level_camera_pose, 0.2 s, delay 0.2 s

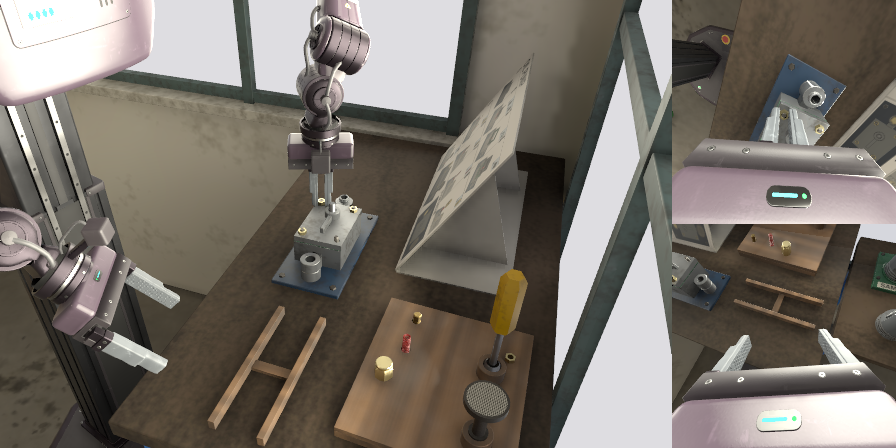R -221 526 485, 68 73 6, 9 0 -100, 98. L -27 566 842, 0 100 0, 100 0 2, 12. Base. Camera 1463, 0 60 80, 100 0 0
R445631371568573506509500400098 L493641460500600500600500502012 B500500500

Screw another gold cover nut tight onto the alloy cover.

L493642460500600500567500426000
